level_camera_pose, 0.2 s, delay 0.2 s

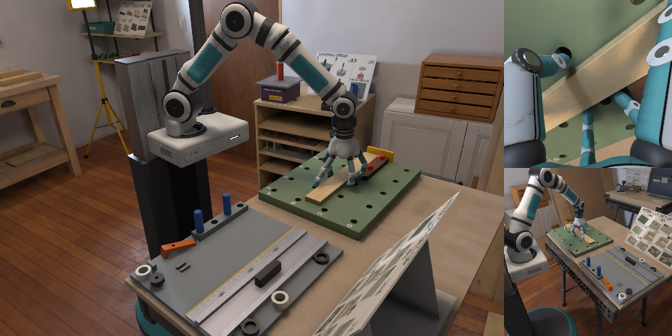R 278 615 1109, 5 100 2, 73 -2 -68, 79, tips 0 -47 147, 110 -36 132, 28 39 147, -28 39 146, -110 -35 132. Base. Camera 1523, -2 46 89, 100 5 0
R570654527505600502573498432079t500500500i500500500m500500500r500500500l500500500 B500500500

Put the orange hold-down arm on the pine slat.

R569644527506600501569497428053t500515500i503499498m491487500r509488500l497499497
